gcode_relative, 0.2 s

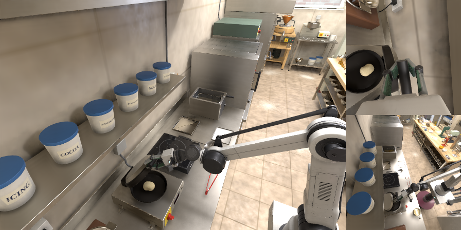R 800 76 1236, 85 32 -41, 43 1 90, 12. Camera 407 601 1976, 36 -75 -56, -90 -43 0

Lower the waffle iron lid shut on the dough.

G91 G1 X-32.9 Y0.0 Z-33.0 A0.3 B3.4 C0.2 S2.5
